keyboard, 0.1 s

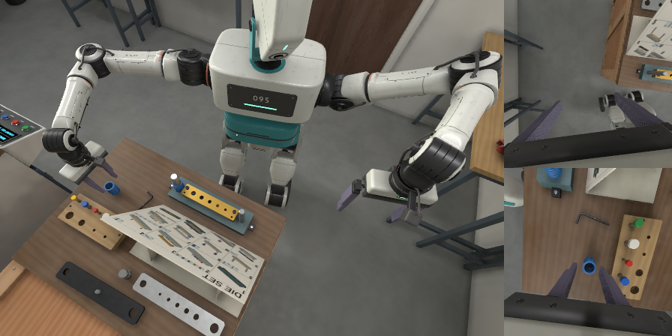R -488 833 386, 1 100 0, -46 1 -89, 54. L 320 612 213, 0 100 0, -98 0 19, 128. Base. Camera 910, 3 88 48, 100 -4 0

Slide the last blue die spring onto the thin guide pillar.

-
